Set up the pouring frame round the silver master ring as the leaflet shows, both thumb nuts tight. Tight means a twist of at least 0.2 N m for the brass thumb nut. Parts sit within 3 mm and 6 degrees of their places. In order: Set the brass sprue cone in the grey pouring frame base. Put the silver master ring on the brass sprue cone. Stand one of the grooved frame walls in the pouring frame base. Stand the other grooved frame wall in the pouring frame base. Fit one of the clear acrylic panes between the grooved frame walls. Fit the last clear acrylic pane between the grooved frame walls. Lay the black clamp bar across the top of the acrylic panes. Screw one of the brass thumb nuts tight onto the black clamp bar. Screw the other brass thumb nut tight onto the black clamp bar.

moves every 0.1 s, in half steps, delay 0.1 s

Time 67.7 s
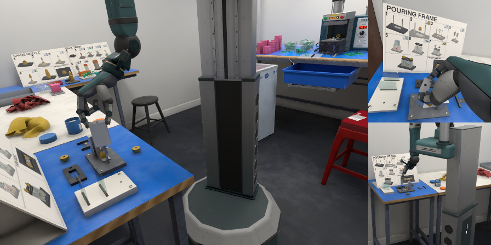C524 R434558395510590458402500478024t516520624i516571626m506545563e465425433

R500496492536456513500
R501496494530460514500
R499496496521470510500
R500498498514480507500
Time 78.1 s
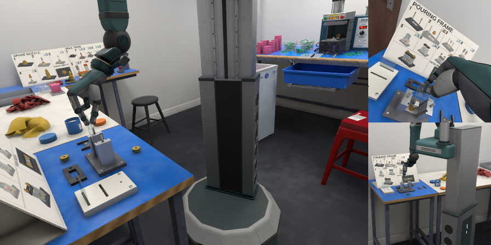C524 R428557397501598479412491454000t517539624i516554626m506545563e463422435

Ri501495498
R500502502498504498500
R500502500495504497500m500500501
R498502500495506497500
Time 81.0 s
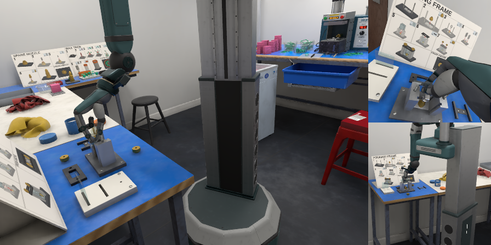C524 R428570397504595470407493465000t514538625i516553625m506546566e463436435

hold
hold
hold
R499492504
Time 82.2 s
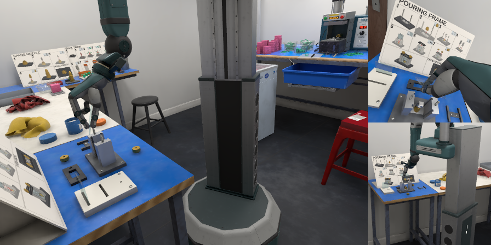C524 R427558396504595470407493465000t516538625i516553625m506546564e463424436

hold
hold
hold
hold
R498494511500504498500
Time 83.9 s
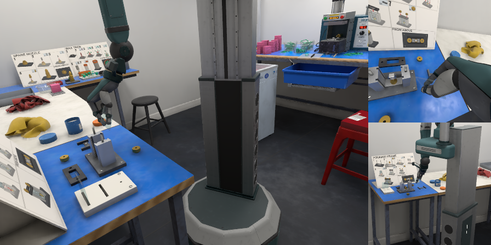C524 R427572426517592465402520505000t516538625i516553625m506546564e453429449

R499546506501504496500
R499534504
R498524502
R498512502
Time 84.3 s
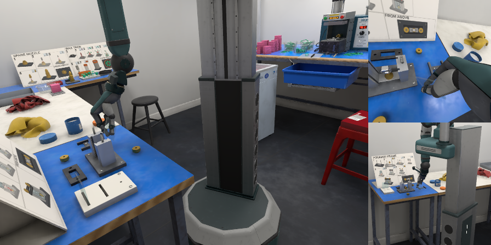C524 R427582427519592465403524508000t516538625i516553625m506546564e453440450

hold
R500500500
R500500500
Ri501493497m500500499
R500506500t501510497i501494498
R500510502t501509497i501495498
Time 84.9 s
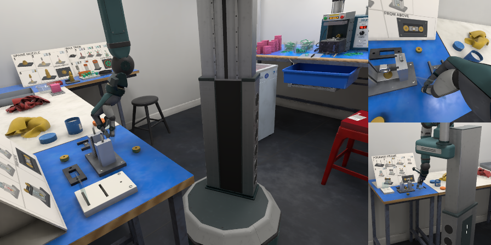C524 R427582427519592465403523508000t516538625i516553625m506546564e453441451

R501508504500502500500m500499500
R502504508t500508497i501495498m500499501
R503500512500502500500
R503498514500502500500t500507498m500499501
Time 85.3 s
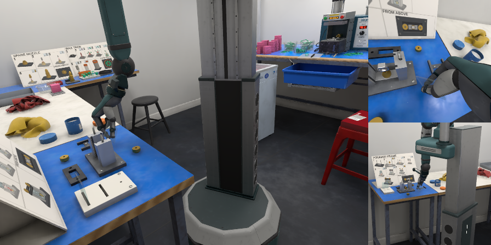C524 R427584428519592465403524509000t516538625i516554625m506545564e453442451

R503498514500504500500m500499501
R503500514i501495499
R501500514500502500500m500500501
R501500514500502500500
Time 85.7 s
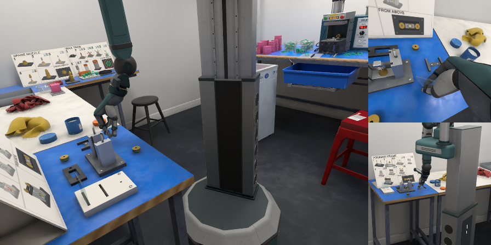C524 R428584431518592464403524511000t516538625i517554626m506544565e452442453

R503502512500502500500
R503502512500502500500
R502502508500502500500
hold
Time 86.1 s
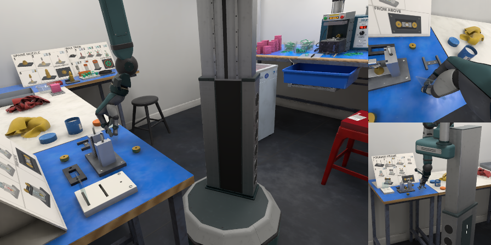C524 R428584434518592464404523512000t516538625i517553626m506545565e451442454

hold
R500488500t500510497i501494498
R498476500500498500500m500500499
R493472495504492501500i501493497m500500498
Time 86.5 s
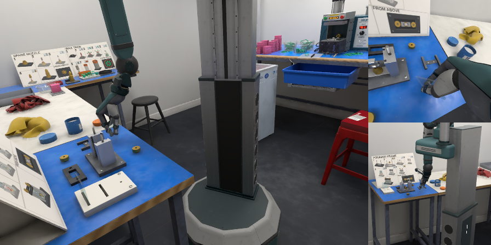C524 R428583434518592464404524513000t516538625i517553626m506545566e451441454

R487476488508486500500
R479480480511478502500
R476484475513472503500
R476488473515468503500
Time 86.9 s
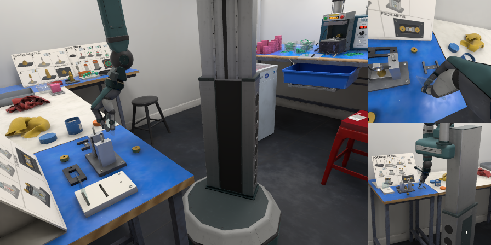C524 R426578432520593470403522505000t516538625i517553625m506545564e451436453

R474490473516466500500
R474494475516466500500
R476496475515468503500
R476500475515468503500
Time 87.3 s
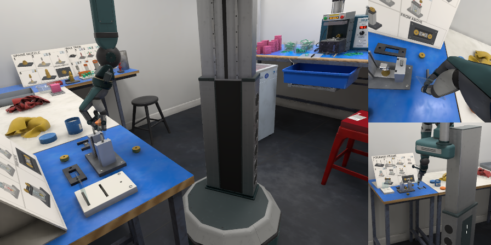C524 R420576427524596488404522481000t516538625i517553625m506545564e452434451

R476502473515466503500
R476504473513468503500
R476508475511472502500
R482514482508478500500
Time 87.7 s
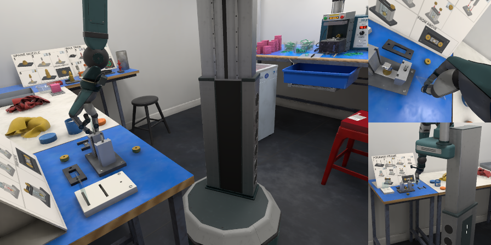C524 R415577422523597504410523462000t516538625i517553625m506545564e453437449

R489522488506486501500
R495526495
R500526498500498500500
R500516500
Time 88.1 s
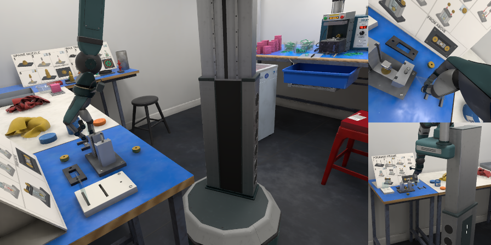C524 R412581420522597509414524455000t516538625i517553625m506545564e454442448

hold
hold
hold
R499502504
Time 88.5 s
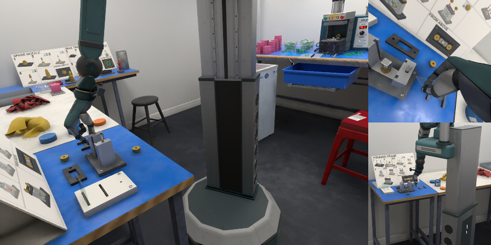C524 R412583420522597509414524455000t516538625i517553625m506545564e454444449

R496504509500500500500t500509497i501494498m500500499
R494502511
R494496511500500500500
R494496511
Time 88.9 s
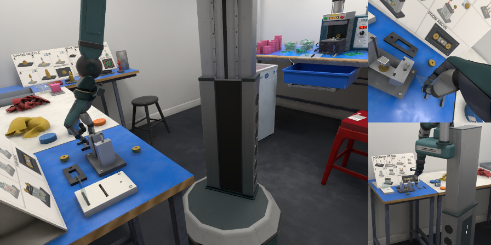C524 R412583421522597510414524455000t517538625i517553625m506545563e454444449

R495494513500500500500
R493494516
R493496514502500500500
R496498509
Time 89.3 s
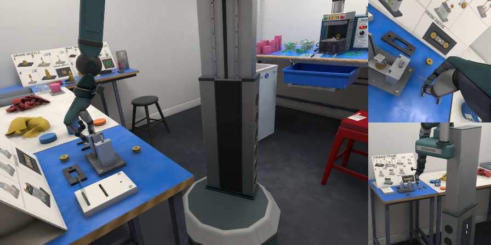C524 R411582423522597510414524456000t516538625i517553625m506545563e453443450

R497500505i500495498m500500501
hold
hold
R497500507
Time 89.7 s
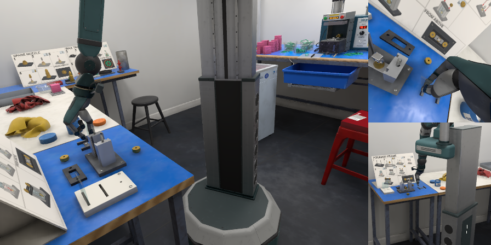C524 R410582424522597511414524456000t516538625i516553625m506545564e453443451

R494500511
R493500516
R491500516500500502500
R491502516
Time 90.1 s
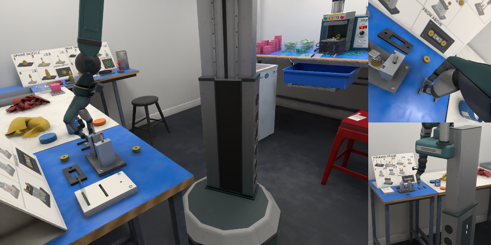C524 R409581426522597511414524456000t516538625i516553625m506545564e452442452

R493504516502500500500
R496504511
hold
hold
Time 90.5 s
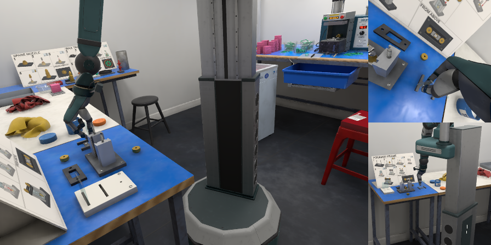C524 R408582429522597512414525456000t515539625i516554625m506545564e451443453

hold
R502486502t500509497i501493498
R509476502t500510497m500500499
R529476504498496502500
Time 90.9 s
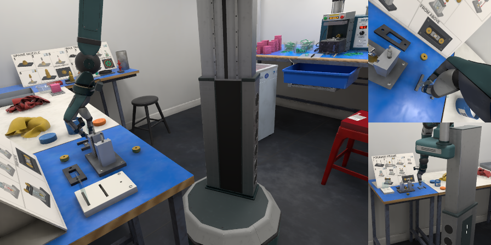C524 R409579429522597512414525456000t515539625i516554625m506545564e451440453

R554486505499492504500
R571502507499490504500
R574516508501490504500
R554524505500492502500
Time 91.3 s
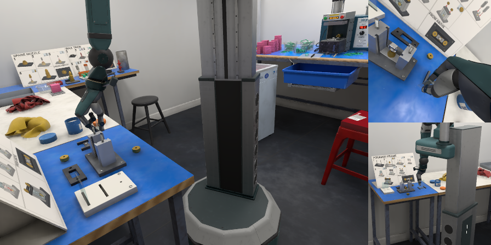C524 R420579430518598512415522452000t515539625i516554626m506545563e452435451

R529526502
R510524500
R502518500
R500510500
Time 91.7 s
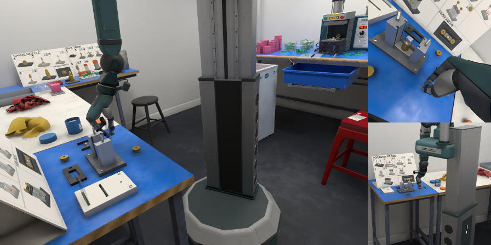C524 R425584430517598513417521449000t515539625i516554626m506545563e453439449

hold
hold
hold
R500500500
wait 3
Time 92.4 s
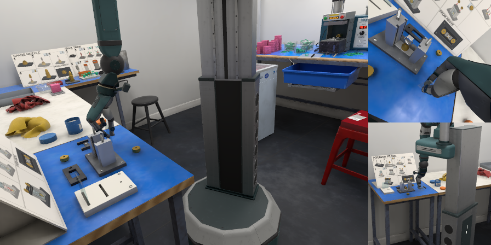C524 R425584430517598513416521449000t515539625i516554625m506545563e453440449

R500500500
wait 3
Rt501507498i501495499
Rt500502500i500499500
Rt500499500i500501500
Rt500497500i500503500
Rt500496499i499504499
hold
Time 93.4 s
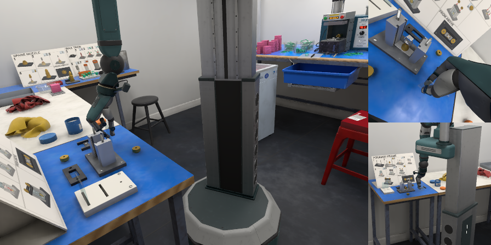C524 R425584430517598513416522449000t514537625i516555626m506545563e453440449

Rm500500502
Rt501500500m500499506
Rm500499504
Rm500497505
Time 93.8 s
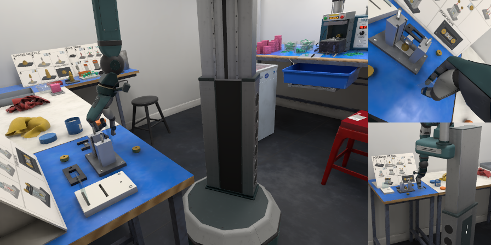C524 R425584430517598513416521449003t514534624i516558625m506545566e453440449

R500498500m500499504
R498490502m500499504
R497484505
R497484505498502502500m500500502
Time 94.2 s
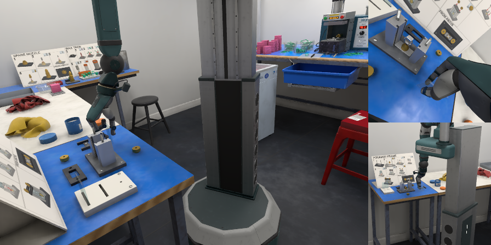C524 R425583431517598513416521449001t515535624i516559625m506543571e453439450

R499488504497504503500m500501502
R500492502497506503500
R500494502497506503500
R500496502495506503500
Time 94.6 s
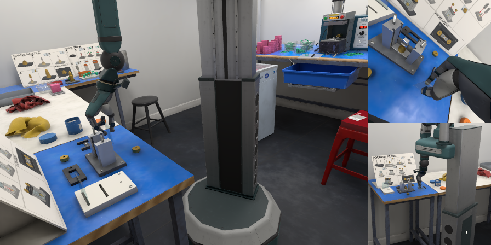C524 R425580431516598511415519451001t515535624i516559625m506543574e453436450

R500496502495506505500
R500498502495504505500
R500498502495504503500
R500498502495506503500
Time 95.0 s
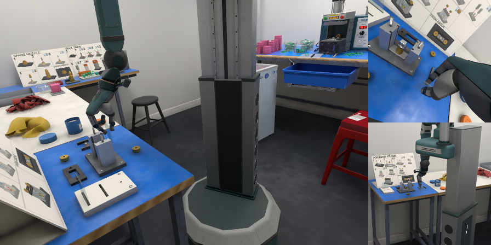C524 R425580432513599506412514454002t515535624i516559625m506543574e452436450

R500496502495506503500
R500496502495504503500
R502496502495504503500
R500496500495506503500
